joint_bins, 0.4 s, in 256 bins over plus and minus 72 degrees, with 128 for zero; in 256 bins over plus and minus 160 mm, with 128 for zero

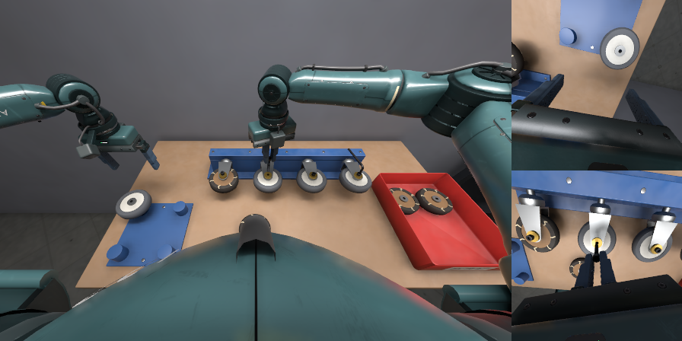R joints 94 20 -96 93 93 -85 -127, 459 -40 188, 0 0 -100, 33 -94 0, 12. L joints 108 68 -114 105 -85 80 36, 435 350 183, 1 -1 -100, 0 100 -1, 110. Torso joints 445. Base. Head 0 50. Camera 106 0 549, 64 0 -77, 0 -100 0

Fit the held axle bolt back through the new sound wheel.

125 128 127 128 126 130 128 0 128 128 128 128 128 128 128 255 128 128 128 128 128 128
